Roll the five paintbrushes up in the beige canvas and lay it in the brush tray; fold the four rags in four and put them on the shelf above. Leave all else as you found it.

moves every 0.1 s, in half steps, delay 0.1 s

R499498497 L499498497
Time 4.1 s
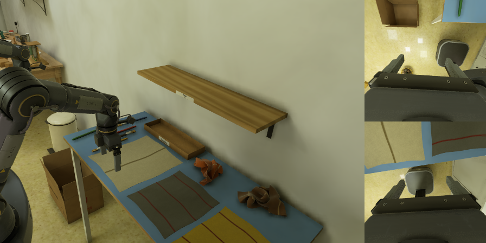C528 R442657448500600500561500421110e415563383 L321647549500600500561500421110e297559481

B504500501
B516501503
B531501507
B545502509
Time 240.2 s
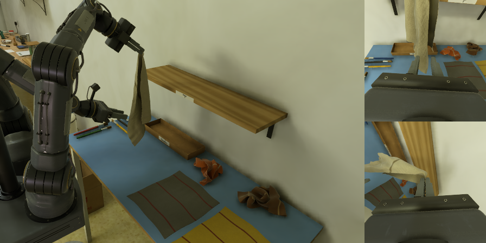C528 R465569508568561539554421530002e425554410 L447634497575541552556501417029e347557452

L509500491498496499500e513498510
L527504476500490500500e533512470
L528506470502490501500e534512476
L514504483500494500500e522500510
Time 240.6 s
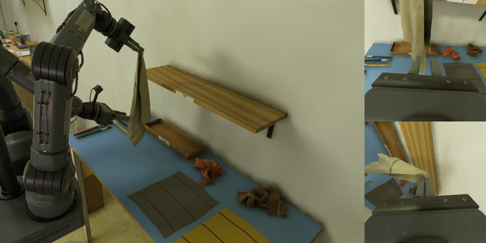C528 R465569508568562539554421530002e425554410 L451634495573541555560500420026e350557453

Le509490533
L500498500500498500500
L507500492500492500500
L512502486500488500500
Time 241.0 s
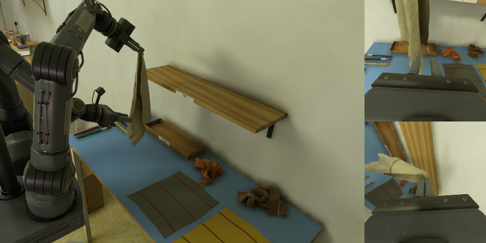C528 R465569508568562539554421530002e425554410 L452635494571541557562500422026e354557456

hold
hold
hold
hold
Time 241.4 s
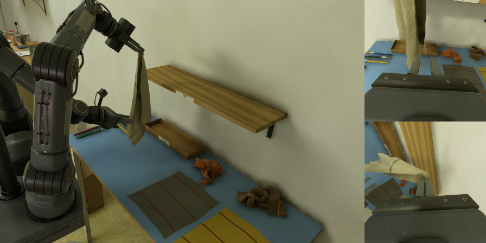C528 R465569508568562539554421530002e425554410 L454635492569541560566500425026e356558452

hold
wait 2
L521510516
L543522533
L549528539
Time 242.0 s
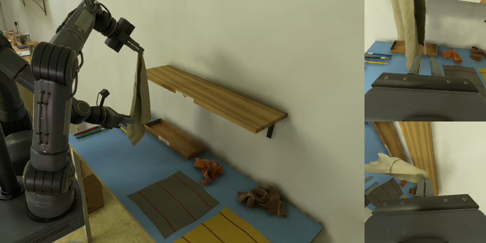C528 R465569508568561539554421530002e425554410 L457637494569541560566500425026e358559452

L542524535
L533518528
L526514524500500500497e536520488
L517510514e525518484
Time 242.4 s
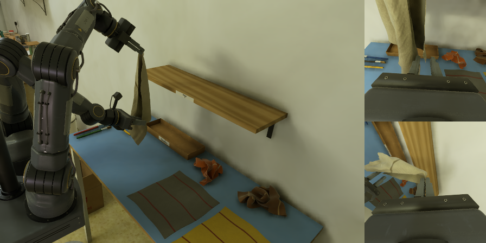C528 R465569508568562539554421530002e425554410 L465642501568541560566500425026e370564449

L509506508e515514485
L503500504e507506492
hold
hold
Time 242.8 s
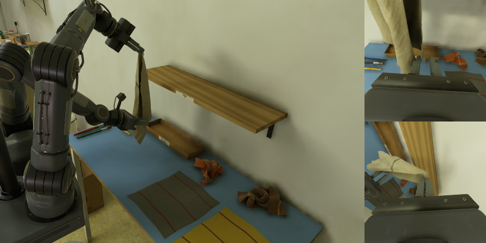C528 R465569508568562539554421530002e425554410 L468643503568541560566500425023e374567446

hold
L498500499500500500477
hold
hold
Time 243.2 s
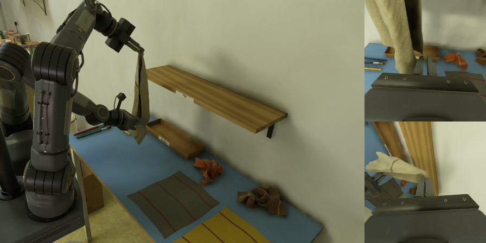C528 R465569508568562539554421530002e425554410 L468643503568541560566500425003e374567446

hold
hold
hold
hold
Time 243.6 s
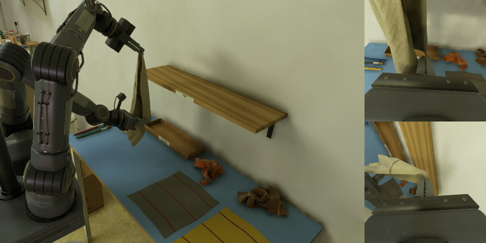C528 R465569508568562539554421530002e425554410 L468643503568541560566500425002e374567446

hold
L496496500
hold
hold
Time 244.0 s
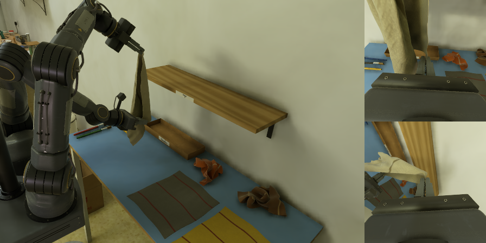C528 R465569508568562539554421530002e425554410 L468643503568541560566500425002e374566446

hold
hold
hold
hold
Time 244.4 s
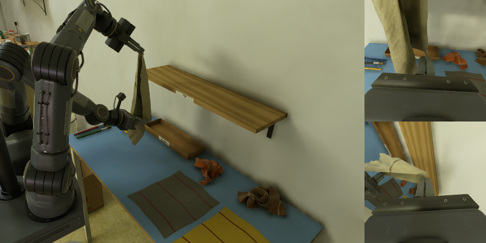C528 R465569508568562539554421530002e425554410 L468643503568541560566500425002e374566446

hold
hold
hold
hold
